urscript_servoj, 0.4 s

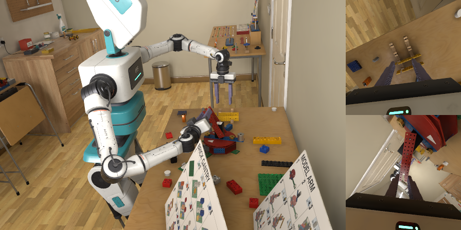R joints 24 44 -45 106 -41 35 59, 445 -5 983, 22 98 3, -83 20 -52, 29. L joints 97 52 -106 86 -85 80 109, 513 326 897, 0 0 -100, 97 -25 0, 61. Torso joints 364. Base. Camera 589 -1322 1607, -20 88 -42, 98 17 -10
servoj([0.4167, 0.7731, -0.7808, 1.8452, -0.7150, 0.6104, 1.0211]) # right
rq_move(197) # right
servoj([1.6846, 0.9069, -1.8414, 1.5095, -1.4859, 1.3943, 1.9011]) # left
rq_move(134) # left
set_torso([0.364])
set_base([0.000, 0.000, 0.0000])

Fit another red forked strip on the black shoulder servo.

servoj([0.4177, 0.7566, -0.7801, 1.8331, -0.7130, 0.6195, 1.0109]) # right
rq_move(209) # right
servoj([1.6844, 0.9071, -1.8413, 1.5088, -1.4855, 1.3943, 1.9003]) # left
